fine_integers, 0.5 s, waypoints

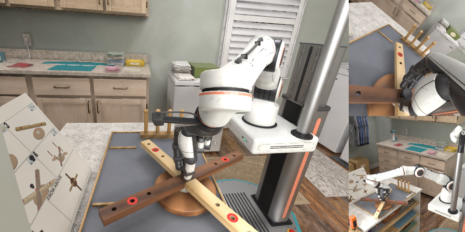R 546 424 97, 0 0 -100, 1 -100 0, 28, tips 19 41 176, 33 85 177, 9 96 178, -14 61 80, -31 59 72. Camera 672 878 448, -17 -91 -39, -98 16 6
54620,42404,9731,-31401,-138,48,2794,1869,4123,17573,3311,8489,17716,862,9605,17849,-1419,6119,7987,-3109,5920,7235

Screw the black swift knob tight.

54565,42371,9700,-31380,-233,151,3993,2091,3604,17674,3319,9779,17826,853,9747,17785,-1409,5770,8940,-3024,5617,8210
